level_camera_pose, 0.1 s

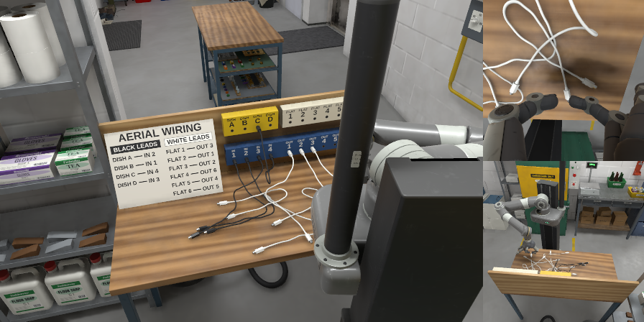R 343 871 937, 0 100 0, 98 0 18, 17, tips 0 -21 158, 30 124 157, 0 19 160, -30 125 157. Base. Camera 944, -3 59 80, 100 4 0
R586718484500600500598500518017t500500500i500500500m500500500r500500500 B500500500

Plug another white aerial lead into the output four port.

R587725484499600500599501517019
